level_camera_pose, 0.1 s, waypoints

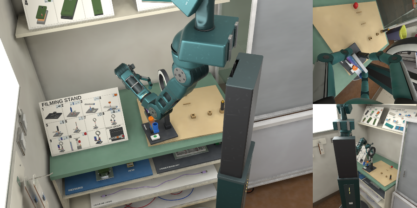R -128 1116 1468, 62 75 22, 65 -33 -69, 56, tips 0 -44 153, 18 10 147, -39 22 152. Base. Camera 1375, -4 64 77, 100 7 0
R468779617562575522565467431056t500500500i500500500m500500500 B500500500

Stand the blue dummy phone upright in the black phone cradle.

R468780617561576522565468431042t500517496m525492493 B501500500
